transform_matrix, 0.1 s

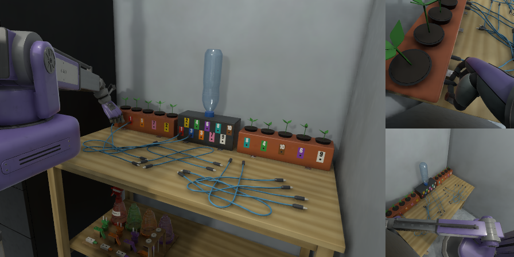R 802 312 37, 44 25 -86, -17 -92 -36, 0, tips 13 36 105, 19 59 103, 7 32 70, -8 28 64, -18 31 57. Base. Camera -313 -573 444, 89 35 -30, 38 -92 5
matrix: 0.879 -0.171 0.444 0.802 -0.307 -0.917 0.254 0.312 0.364 -0.360 -0.859 0.037; gripper: 0.000; thumb: 0.013 0.036 0.105; index: 0.019 0.059 0.103; middle: 0.007 0.032 0.070; ring: -0.008 0.028 0.064; little: -0.018 0.031 0.057
base: 0.000 0.000 0.000

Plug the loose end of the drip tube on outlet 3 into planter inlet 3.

matrix: 0.883 -0.163 0.440 0.791 -0.298 -0.919 0.258 0.309 0.362 -0.359 -0.860 0.049; gripper: 0.002; thumb: 0.014 0.029 0.104; index: 0.018 0.065 0.105; middle: 0.007 0.033 0.074; ring: -0.008 0.028 0.065; little: -0.017 0.031 0.060
